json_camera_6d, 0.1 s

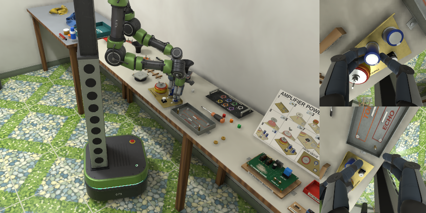R 117 -64 1780, -5 81 58, -39 52 -76, 45, tips 0 -32 145, 12 31 146, -12 31 147. L 79 -114 1947, -4 81 58, -31 54 -78, 26, tips 0 22 145, 12 -21 146, -12 -21 146. Base. Camera 1101, 4 -81 -58
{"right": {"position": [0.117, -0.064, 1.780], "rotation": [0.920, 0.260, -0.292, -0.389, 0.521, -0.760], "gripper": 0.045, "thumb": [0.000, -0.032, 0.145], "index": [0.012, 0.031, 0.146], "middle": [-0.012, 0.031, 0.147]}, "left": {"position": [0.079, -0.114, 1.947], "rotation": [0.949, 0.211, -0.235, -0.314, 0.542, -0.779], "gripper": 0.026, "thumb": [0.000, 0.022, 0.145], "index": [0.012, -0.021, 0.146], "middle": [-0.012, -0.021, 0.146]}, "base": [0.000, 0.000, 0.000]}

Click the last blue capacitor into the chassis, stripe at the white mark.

{"right": {"position": [0.117, -0.064, 1.780], "rotation": [0.920, 0.260, -0.293, -0.389, 0.520, -0.760], "gripper": 0.045, "thumb": [0.000, -0.032, 0.145], "index": [0.012, 0.031, 0.146], "middle": [-0.012, 0.031, 0.147]}, "left": {"position": [0.078, -0.108, 1.950], "rotation": [0.945, 0.223, -0.238, -0.323, 0.535, -0.781], "gripper": 0.009, "thumb": [0.000, -0.018, 0.120], "index": [0.012, 0.012, 0.129], "middle": [-0.012, 0.011, 0.130]}, "base": [0.000, 0.000, 0.000]}
